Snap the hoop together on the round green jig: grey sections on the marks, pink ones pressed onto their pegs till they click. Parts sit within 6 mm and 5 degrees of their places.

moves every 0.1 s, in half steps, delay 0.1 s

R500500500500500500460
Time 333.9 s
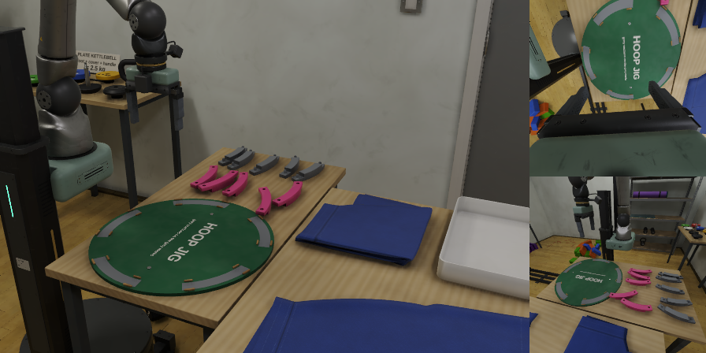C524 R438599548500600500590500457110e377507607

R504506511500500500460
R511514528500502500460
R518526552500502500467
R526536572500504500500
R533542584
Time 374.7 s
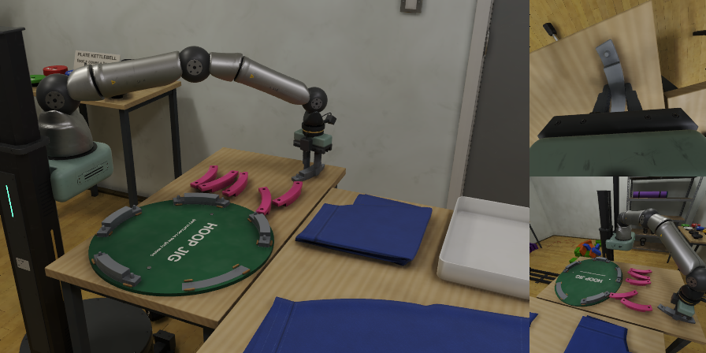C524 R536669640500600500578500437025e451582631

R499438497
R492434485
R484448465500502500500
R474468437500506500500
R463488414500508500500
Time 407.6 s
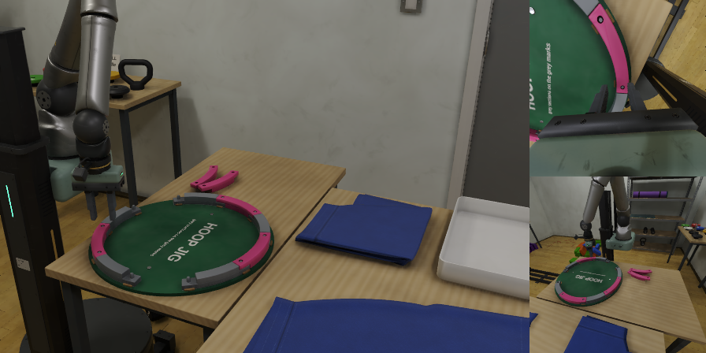C524 R403655545500600500400500503035e402520591

R556500584500514500500
R556500584500514500500
R556500584500514500500
R558500585502512501500
R557500587502512501500
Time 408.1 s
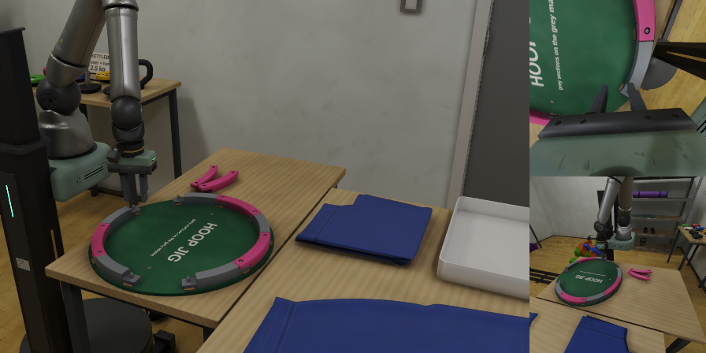C524 R419655568500600500401500516035e405518609

R558500585500514500500
R556500584501514498500
R558500585501514498500
R558500585500514500500
R556502584500514500500
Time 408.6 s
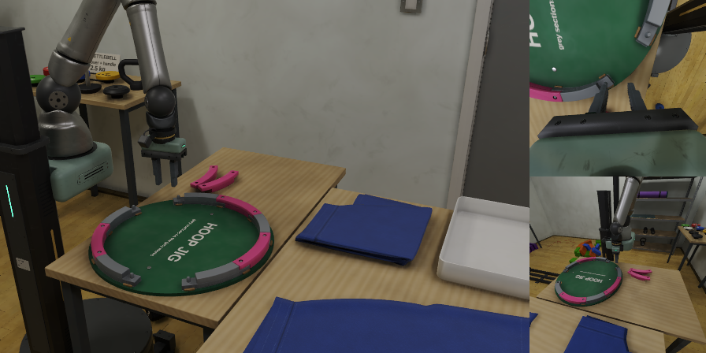C524 R435655592500600500404500529035e407518628

R557500583501514498500
R556500584501512498500
R554500584502512501500
R551502575502512501500
R539512556500510500500
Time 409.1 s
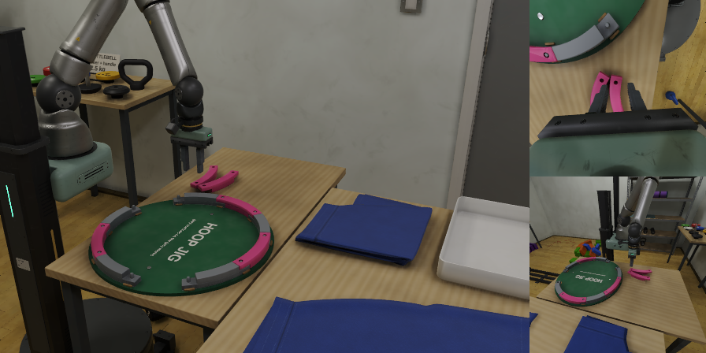C524 R450655615500600500409500541035e407523646

R526520538501506498500
R512514520501502498500
R504504504
hold
hold
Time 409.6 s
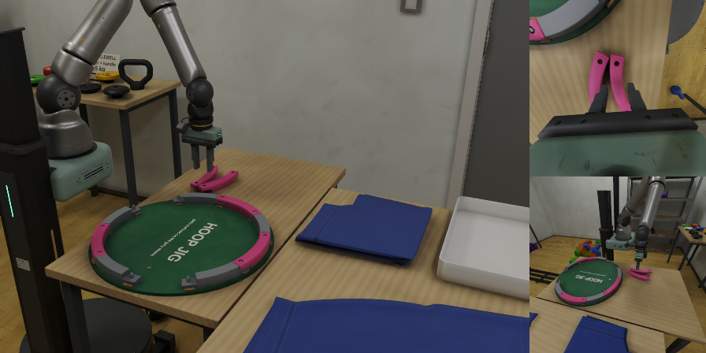C524 R455658623500600500410500544035e410527653

R500530500
R500558500
R501554498
R500532500
R500516500
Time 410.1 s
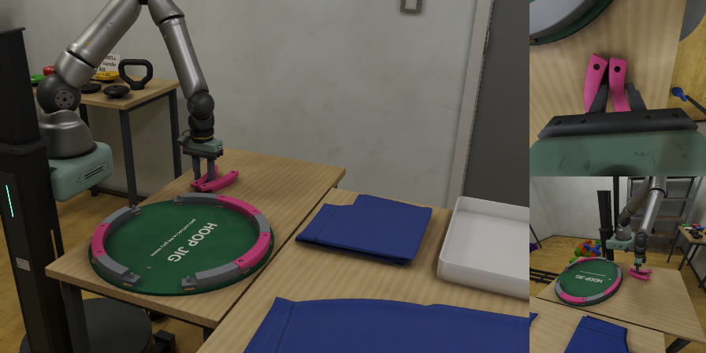C524 R455668622500600500410500544035e416532652

hold
R500500500
R499500502500500500465
hold
hold
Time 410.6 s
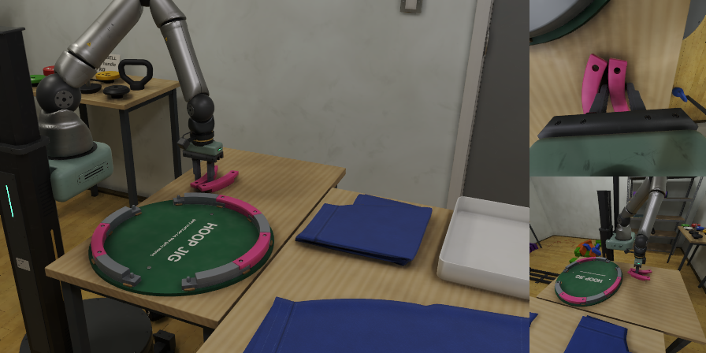C524 R455669623500600500410500544025e418533651

hold
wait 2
R500468500
R500438500
R498434499500498500500
R498448495499492502500
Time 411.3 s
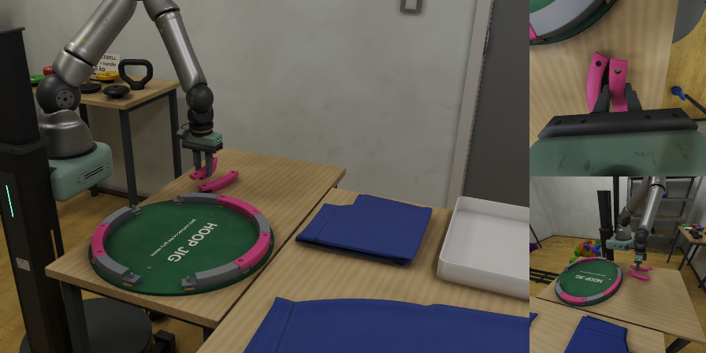C524 R455660623500600500410500544025e413529652

R493470487500476500500
R488490480500462500500
R482500473500450500500
R480502469500440500500
R479500467500438500500
